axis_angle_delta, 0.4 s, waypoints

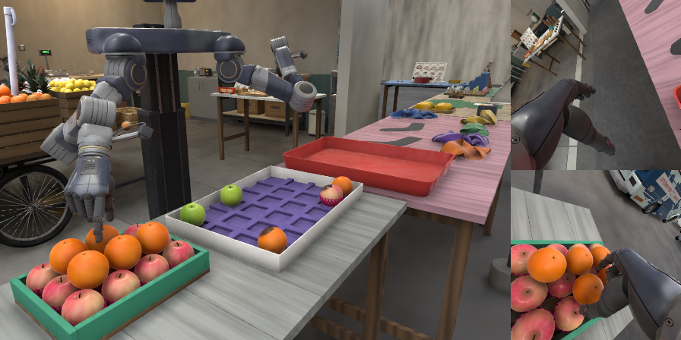R 549 -481 928, 0 0 -100, 84 -54 0, 50, tips 15 2 125, 15 90 126, 6 44 64, -10 42 57, -22 41 52. L 43 577 1069, 0 0 -100, 50 -87 0, 96, tips 15 12 123, 21 -106 124, 4 -106 125, -13 -107 122, -28 -104 102. Base. Camera 1243 -681 1257, -72 62 -31, 66 75 -1

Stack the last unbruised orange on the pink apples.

right position: 0.9 8.6 4.0; rotation: 0.00 -0.10 0.99 9.7; gripper: 5.4; thumb: 0.0 -0.2 0.0; index: 0.1 0.3 0.0; middle: 0.0 -0.1 0.9; ring: 0.0 -0.1 0.7; little: 0.0 -0.1 0.5
left position: 0.0 0.1 0.0
base: 0.1 0.0 -0.1
